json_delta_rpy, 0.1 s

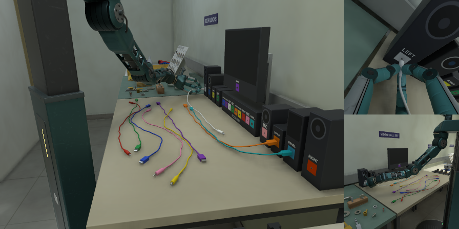R 720 216 899, 75 -53 -38, -52 -84 14, 4, tips 0 -12 152, 8 4 151, -9 5 152. Base. Camera -306 -849 1210, 58 75 -30, 79 -62 -3

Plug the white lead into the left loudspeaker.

{"arm": {"grip": 0.06, "thumb": {"thumb_x": 0.0, "thumb_y": 2.1, "thumb_z": -1.0}, "index": {"index_x": -2.0, "index_y": -1.5, "index_z": -2.0}, "middle": {"middle_x": 2.0, "middle_y": -1.0, "middle_z": -2.0}}}
